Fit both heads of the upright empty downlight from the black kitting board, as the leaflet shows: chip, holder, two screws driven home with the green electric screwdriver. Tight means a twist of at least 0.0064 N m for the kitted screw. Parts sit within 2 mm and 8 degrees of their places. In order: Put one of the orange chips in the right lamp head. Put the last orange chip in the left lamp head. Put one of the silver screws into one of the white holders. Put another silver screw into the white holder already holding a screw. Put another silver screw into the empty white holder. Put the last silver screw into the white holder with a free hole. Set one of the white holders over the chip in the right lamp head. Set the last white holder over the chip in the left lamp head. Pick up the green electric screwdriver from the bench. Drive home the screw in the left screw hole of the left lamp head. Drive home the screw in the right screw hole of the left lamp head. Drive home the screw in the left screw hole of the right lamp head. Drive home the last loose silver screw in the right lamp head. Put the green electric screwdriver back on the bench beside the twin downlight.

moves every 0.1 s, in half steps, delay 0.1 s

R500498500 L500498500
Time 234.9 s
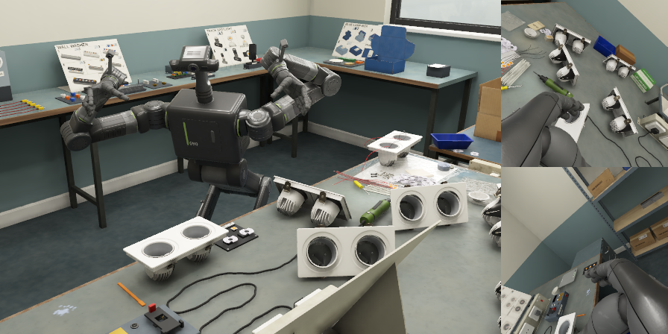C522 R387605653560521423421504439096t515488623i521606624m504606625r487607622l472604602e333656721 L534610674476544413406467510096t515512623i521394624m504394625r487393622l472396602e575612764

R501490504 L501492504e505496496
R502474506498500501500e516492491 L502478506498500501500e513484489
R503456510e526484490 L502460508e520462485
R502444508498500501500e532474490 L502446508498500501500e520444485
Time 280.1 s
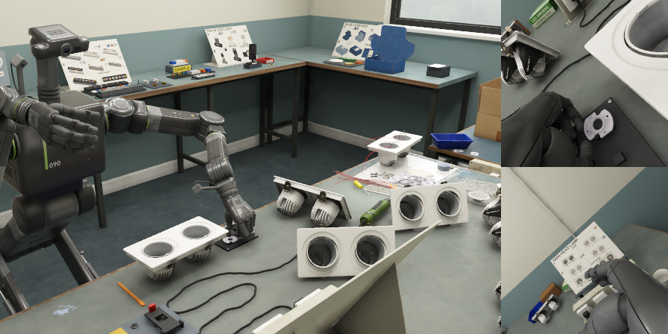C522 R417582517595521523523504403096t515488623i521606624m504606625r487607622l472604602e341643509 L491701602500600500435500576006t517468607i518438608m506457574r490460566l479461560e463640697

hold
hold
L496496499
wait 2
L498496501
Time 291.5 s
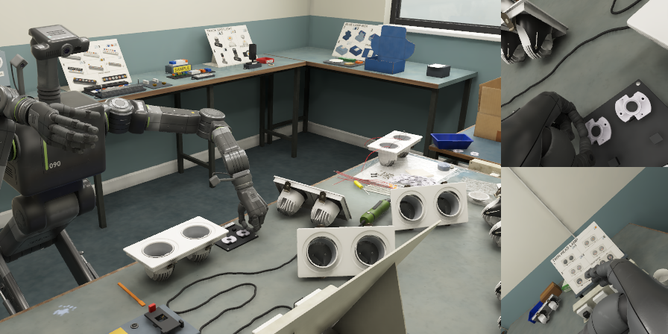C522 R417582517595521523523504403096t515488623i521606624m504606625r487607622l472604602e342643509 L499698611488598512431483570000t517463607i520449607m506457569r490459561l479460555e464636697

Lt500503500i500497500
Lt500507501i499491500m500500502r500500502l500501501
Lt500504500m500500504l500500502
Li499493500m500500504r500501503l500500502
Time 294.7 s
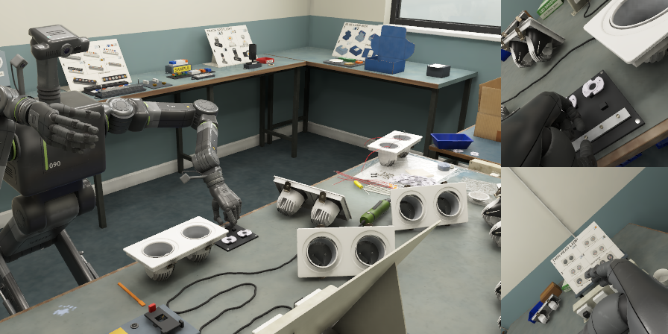C522 R417582517595521523523504403096t515488623i521606624m504606625r487607622l472604602e342643509 L481699618500600500430500571005t517468606i518438608m507457574r490460566l478461559e456633712

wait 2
Lt500496500i500505500
hold
Li501505500
Lt500498500i501505500
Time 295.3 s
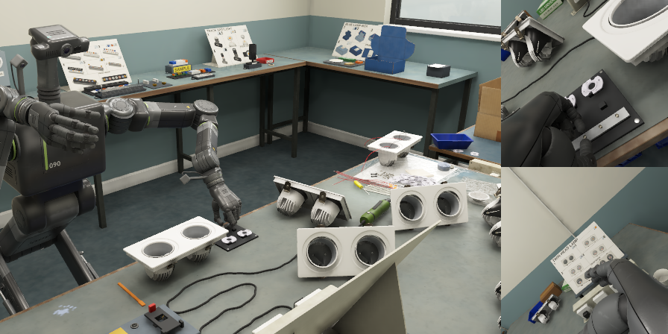C522 R417582517595521523523504403096t515488623i521606624m504606625r487607622l472604602e342643509 L480699618500600500430500571000t517465606i518442608m507457574r490460566l478461559e456634712

Li501505500
Lt500498500i500505500
Lt500498500
Lt500502500i500501500
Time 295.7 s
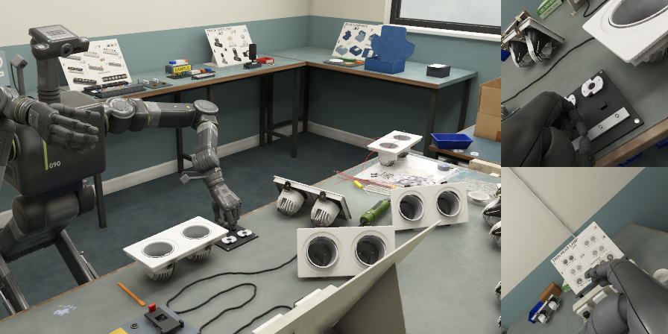C522 R417582517595521523523504403096t515488623i521606624m504606625r487607622l472604602e342643509 L480699618500600500430500571000t517463606i519447608m507457574r490460566l478461559e456634712

Lt500499498i500502498m500500499r500500499
Lm500500497r500500497l501499498
Lt501497499i501503499m500500497
Lm500500497r500500497l501500497
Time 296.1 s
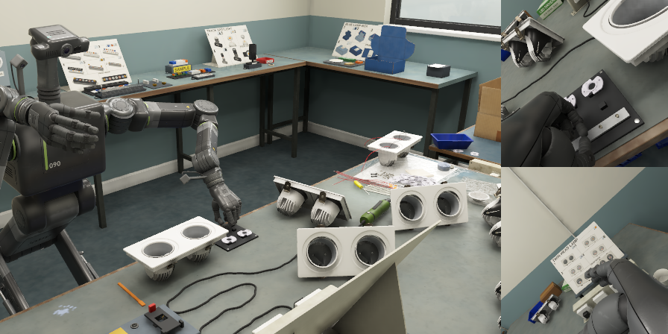C522 R417582517595521523523504403096t515488623i521606624m504606625r487607622l472604602e341643509 L480699618500600500430500571000t517463606i519448607m507457572r490460564l479461558e456634712

L498496501t500498500m500500497r500500497l500500498
L498494501t500498499i500502499r500499498
L498488501l500499499
L498480501
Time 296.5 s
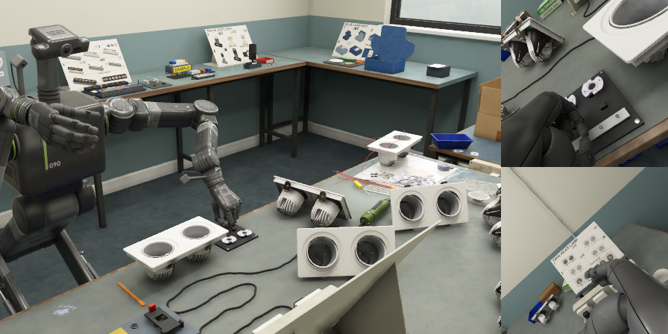C522 R417582517595521523523504403096t515488623i521606624m504606625r487607622l472604602e341643509 L481699618500600500430500571000t518463606i520448608m507457569r490460561l479460556e456633712

L499472498
L503464495
L512462486503500503500e512490484
L527466473508500506500
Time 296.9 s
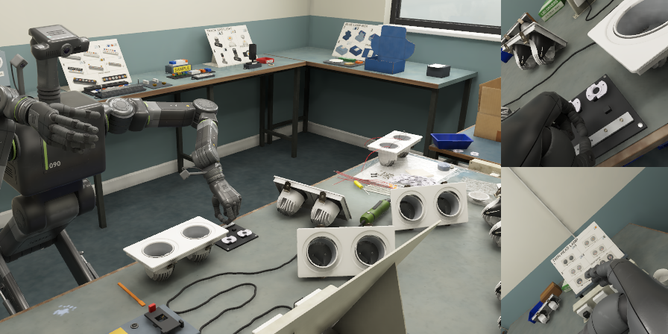C522 R417582517595521523523504403096t515488623i521606624m504606625r487607622l472604602e342643509 L481695617500600500430500571000t518463606i519449608m507457568r491459561l479460555e456632713

L542474459512500511500
L549480449512500513500
L549484449512500513500
L540490456511500509500
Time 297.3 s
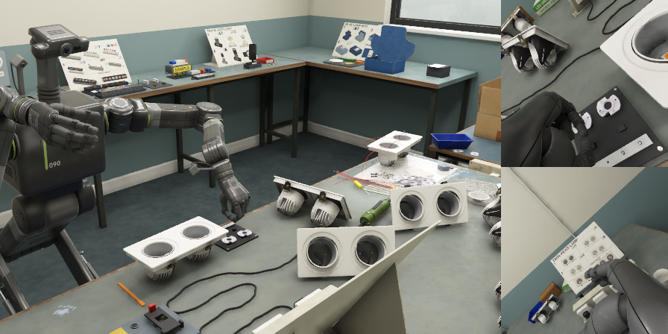C522 R417582517595521523522504403096t515488623i521606624m504606625r487607622l472604602e341643510 L489689609492599508430489571000t518463606i519449608m507457568r491459561l479460555e463634699

L526496471508500506500
L514502483503500503500
L505504494
hold
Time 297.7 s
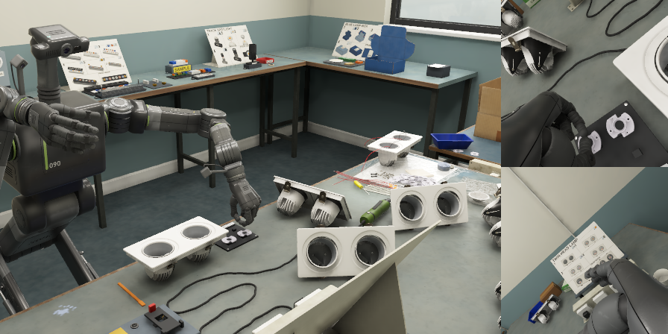C522 R417582517595521523523504403096t515488623i521606624m504606625r487607622l472604602e341643509 L494689604488598512431482570000t518463606i519449608m507457568r491459561l479460555e465635692

hold
hold
L498510501
L498524501
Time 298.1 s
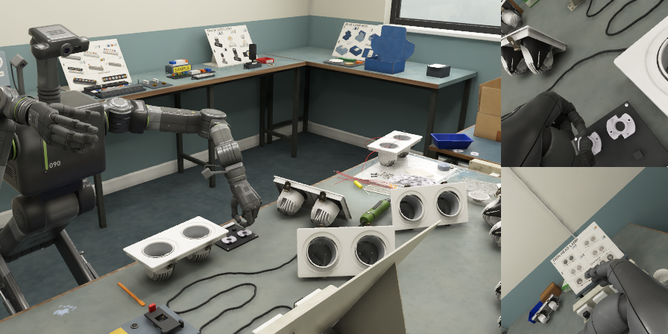C522 R417582517595521523523504403096t515488623i521606624m504606625r487607622l472604602e341643509 L494690604488599512431483570000t518463606i519449608m507457568r491459561l479460555e465635693

L496532501
L496528501
L496520501
L498512501
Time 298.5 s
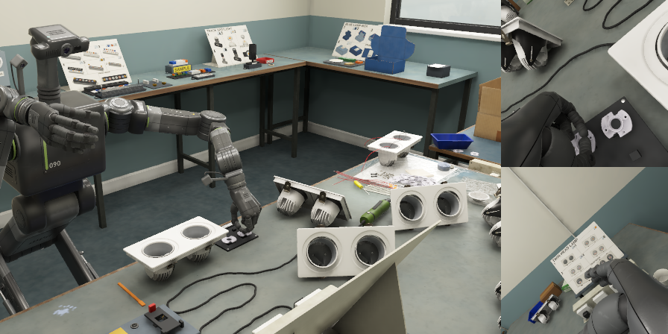C522 R417582517595521523523504403096t515488623i521606624m504606625r487607622l472604602e341643509 L494696604488598512431483570000t518463606i519449608m507457568r491459561l479460555e465637692

hold
L498500501
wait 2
L497498499
L497500499
L498504501
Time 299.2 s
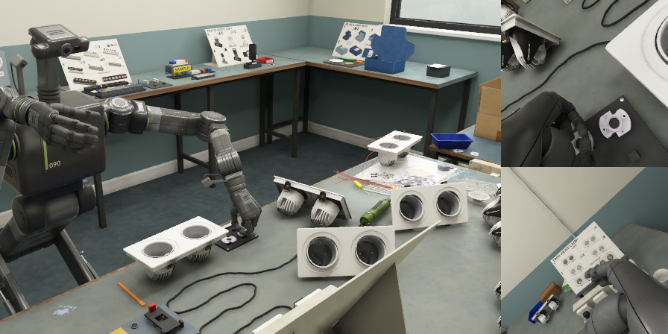C522 R417582517595521523523504403096t515488623i521606624m504606625r487607622l472604602e341643509 L494697604488599512431483570000t518463606i519449608m507457568r491459561l479460555e465638692

L498506501
L498504501
hold
hold
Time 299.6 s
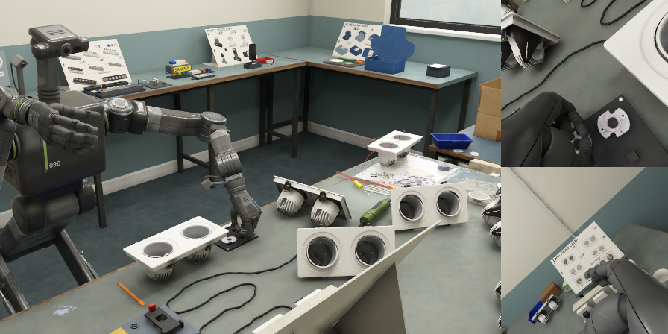C522 R417582517595521523523504403096t515488623i521606624m504606625r487607622l472604602e341643509 L494698604488598512431483570000t518463606i519449608m507457568r491459561l479460555e465638692

hold
Lt500499500i500501500
Lt500501500i500499500
Lt500502500i500498500
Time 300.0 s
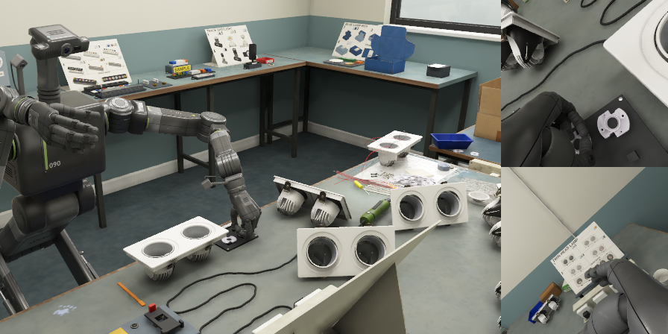C522 R417582517595521523523504403096t515488623i521606624m504606625r487607622l472604602e341643509 L494698604488598512431483570000t518463606i519449608m507457568r491459561l479460555e465638692

Lt500503500i500497500
Lt500506500i499491500m500500502r500500502l500500502
Lt500505501i499491500m500500504r500501503l500501503
Lt500502500m500500505
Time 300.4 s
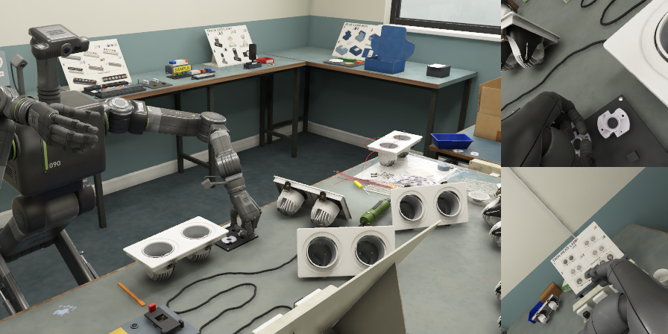C522 R417582517595521523523504403096t515488623i521606624m504606625r487607622l472604602e341643509 L494698604488599512431483570003t517468606i519442608m507457569r491459562l479460556e465638692

Lr500500502l500501502
L498496501r500500502
L498490501l500500501
L498480501
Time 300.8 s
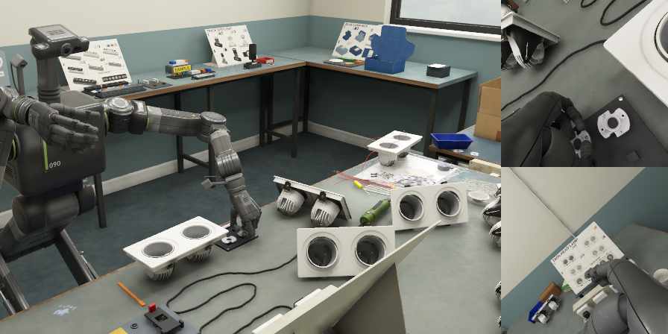C522 R417582517595521523523504403096t515488623i521606624m504606625r487607622l472604602e341643509 L494698604488598512431483570006t517468606i518438608m507457574r491460565l478461559e465638692

L496470501
L487464506499500498500e501482510
L476464510497500497500
L458470520493500492500
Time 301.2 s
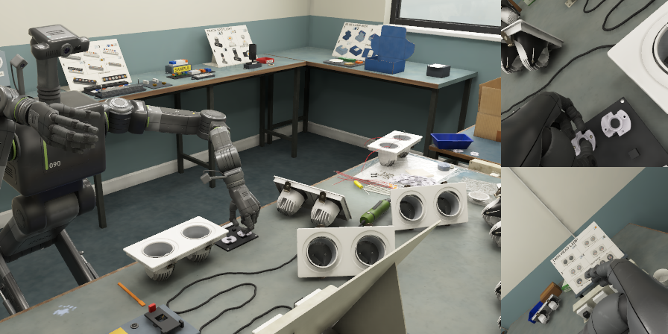C522 R417582517595521523523504403096t515488623i521606624m504606625r487607622l472604602e341643509 L492692605489599511431484570006t517468606i518438608m507457574r491460565l478461559e465635694

L444480528489500491500
L435486533488500489500
L434490531488500489500
L443496526491500490500
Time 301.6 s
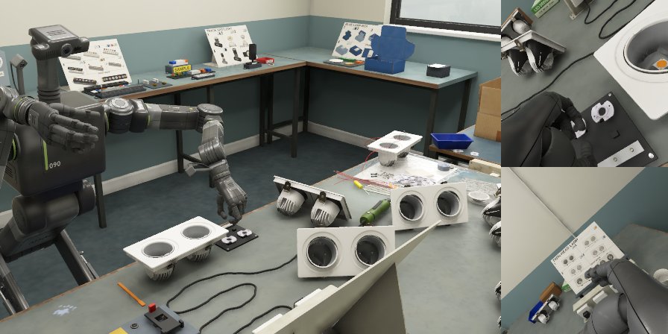C522 R417581517595521523523504403096t515488623i521606624m504606625r487607622l472604602e342643509 L481689611496600504430495571006t517468606i518438608m507457574r491460566l478461559e460633705

L456502520491500492500
L475506512
L487506506
L496504501
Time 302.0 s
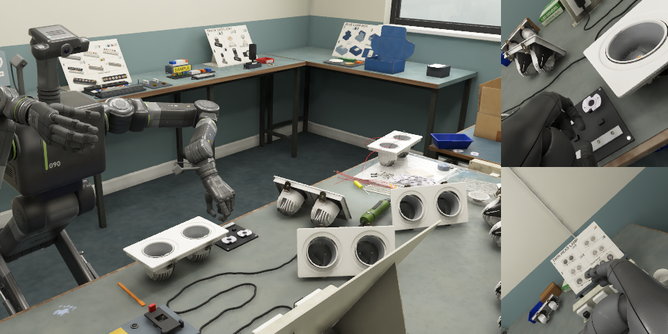C522 R417582517595521523523504403096t515488623i521606624m504606625r487607622l472604602e342643509 L476690613500600500430500571006t517468606i518438608m507457574r491460566l478461559e458632710

hold
hold
hold
L497514499
L499530498
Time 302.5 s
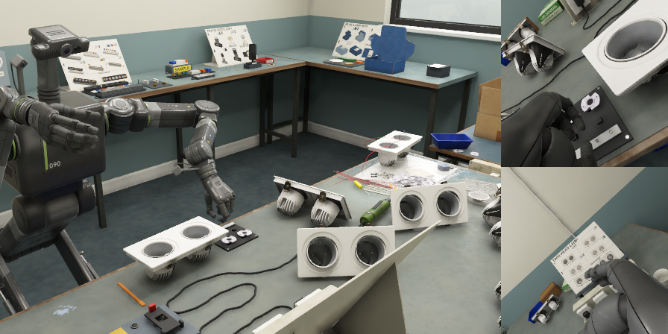C522 R417582517595521523523504403096t515488623i521606624m504606625r487607622l472604602e342643509 L475691613500600500430500571006t517468606i518438608m507457574r491460566l478461559e458633710

L499538498
L499532498
L498522501
L496516501
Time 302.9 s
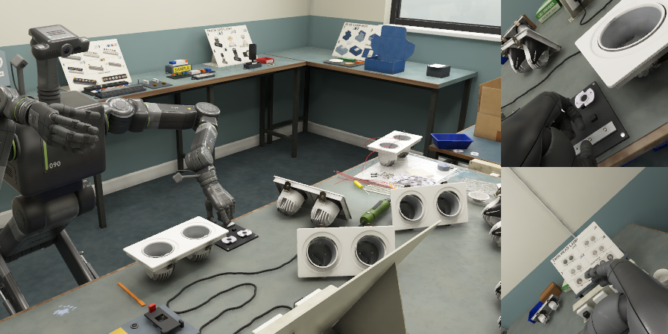C522 R417582517595521523523504403096t515488623i521606624m504606625r487607622l472604602e342643509 L476698613499600500430500571006t517468606i518438608m507457574r491460566l478461559e458635709

L498506501
hold
hold
hold
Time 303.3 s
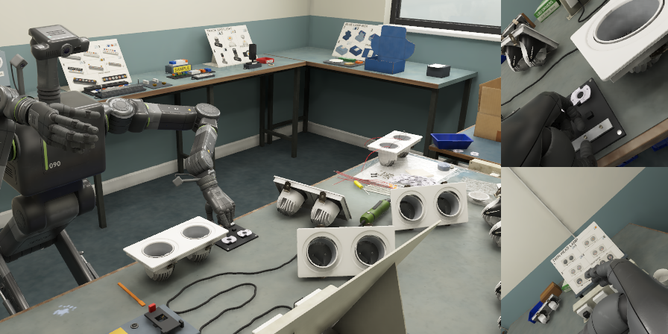C522 R417582517595521523523504403096t515488623i521606624m504606625r487607622l472604602e342643509 L476699613500600500430500571006t517468606i518438608m507457574r491460566l478461559e458636708

Lt500495500i500505500
hold
Li500505500
Li501505500
Lt500499500i501505500
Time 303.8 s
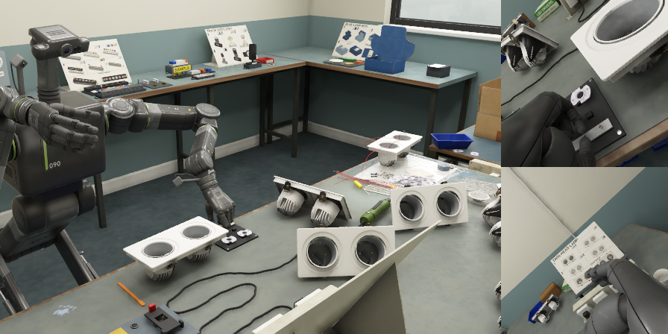C522 R417582517595521523523504403096t515488623i521606624m504606625r487607622l472604602e342643509 L476699613500600500430500571000t517464606i518443608m507457574r491460566l478461559e458636708

Lt500499500i501505500
Lt500498500
Lt500500499i500501499
Lt500499498i500502498m500500498r499500498l501500498
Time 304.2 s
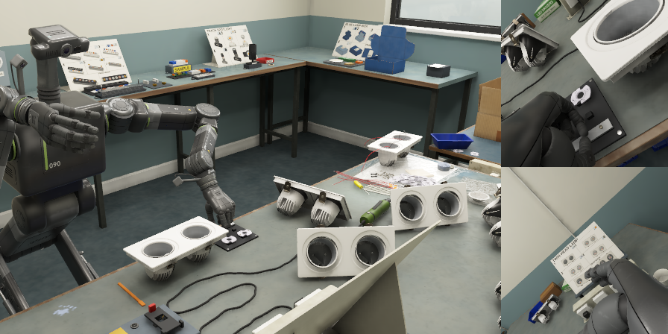C522 R417582517595521523523504403096t515488623i521606624m504606625r487607622l472604602e342643509 L476699613500600500430500571000t517463607i519447608m507457574r491460566l478461559e458636708

Lm500500497r499500497
Lt500497499i500503499m500500497l501500497
Lt501497499m500500497r500500497
L498496501m500500497l500500498
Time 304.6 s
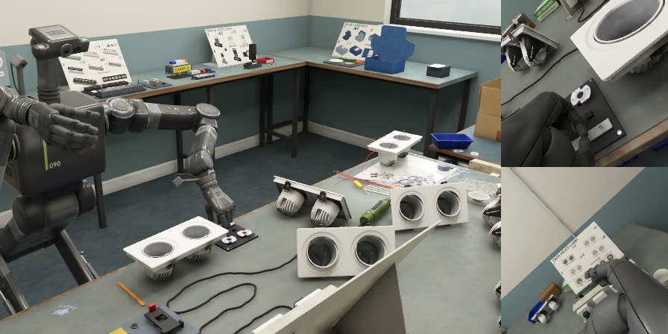C522 R417582517595521523523504403096t515488623i521606624m504606625r487607622l472604602e342643509 L476699613500600500430500571000t517463606i519448607m507457571r490460563l479461556e458636708

L498494501t500498499i500502499r500499498l500499498
L498488501l500499499
L498482501
L499474498
